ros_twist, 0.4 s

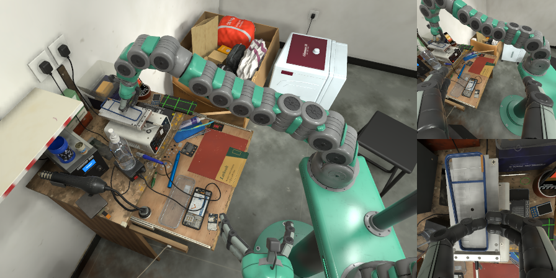R 855 -457 982, 25 -4 -97, -35 -93 -5, 0, tips 0 -8 129, 12 7 131, -12 7 131. L 437 94 1205, -1 -87 -49, -100 5 -8, 126, tips 0 75 145, 12 -74 147, -12 -74 147. Camera 546 260 1786, -1 -56 -83, -100 2 0

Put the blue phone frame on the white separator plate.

right_twist: {linear: {x: 0.001, y: -0.001, z: -0.014}, angular: {x: 0.00, y: 0.01, z: 0.00}}
right_gripper: {position: 0.000}
right_thumb: {thumb_x: 0.000, thumb_y: -0.031, thumb_z: 0.022}
right_index: {index_x: 0.000, index_y: 0.027, index_z: 0.017}
right_middle: {middle_x: 0.000, middle_y: 0.027, middle_z: 0.016}
left_twist: {linear: {x: 0.000, y: 0.000, z: 0.000}, angular: {x: 0.00, y: 0.00, z: 0.00}}
left_gripper: {position: 0.126}
left_thumb: {thumb_x: 0.000, thumb_y: 0.000, thumb_z: 0.000}
left_index: {index_x: 0.000, index_y: 0.000, index_z: 0.000}
left_middle: {middle_x: 0.000, middle_y: 0.000, middle_z: 0.000}
